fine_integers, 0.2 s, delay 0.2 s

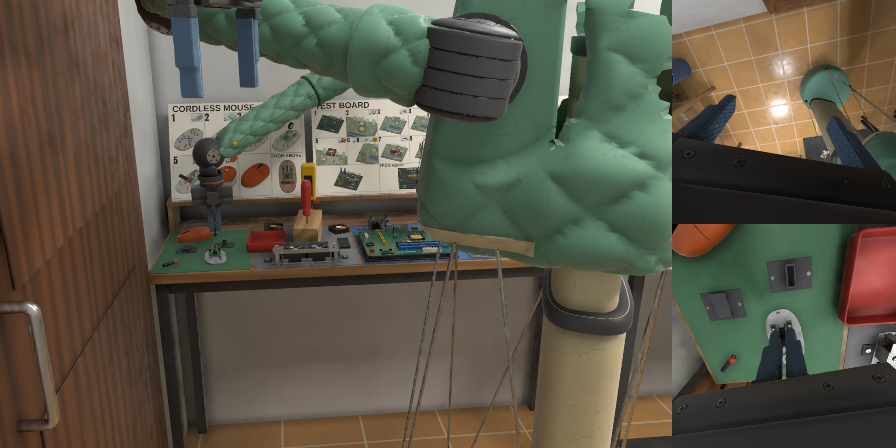R 820 -298 64, 0 -1 -100, -86 -51 0, 6. L 298 530 534, 0 0 -100, 0 -100 0, 110. Base. Camera -25 1104 581, 31 -90 -30, -95 -32 -1
82003,-29837,6421,27255,-15499,22,605,29816,52952,53387,31408,-9,-39,11000,0,0,0

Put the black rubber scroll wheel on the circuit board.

81864,-28614,4685,27441,-15206,32,35,29859,52775,53463,31408,-11,-21,11000,1,-5,1
